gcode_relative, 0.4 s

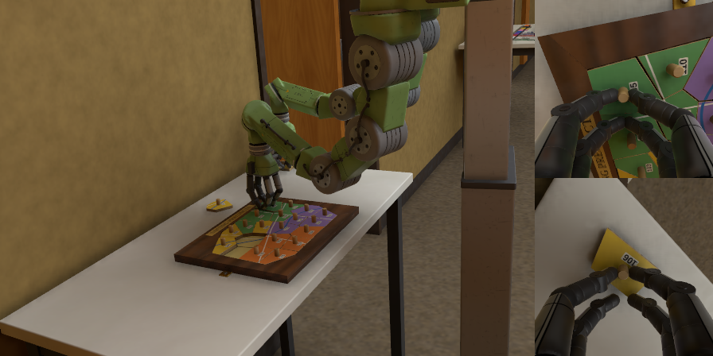R 554 -438 25, 0 0 -100, -82 -57 0, 10, tips 18 -13 147, 18 13 147, -18 12 147, -18 -13 147. L 476 -39 39, 0 0 -100, -93 36 0, 7, tips 18 10 147, 18 -13 147, -18 -4 146, -18 7 146. Base. Camera -129 1424 657, 35 -88 -32, -93 -34 -10

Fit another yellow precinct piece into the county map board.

T1 G91 G1 X0.0 Y0.0 Z0.0 A0.0 B0.0 C0.0 S0.0
T1 M100 (thumb) 0.0 3.9 -1.4
T1 M100 (index) 0.0 -5.1 -2.1
T1 M100 (middle) 0.0 -6.3 -2.4
T1 M100 (ring) 0.0 6.7 -2.4
T2 G91 G1 X0.6 Y0.2 Z-2.1 A0.0 B0.0 C0.0 S0.0
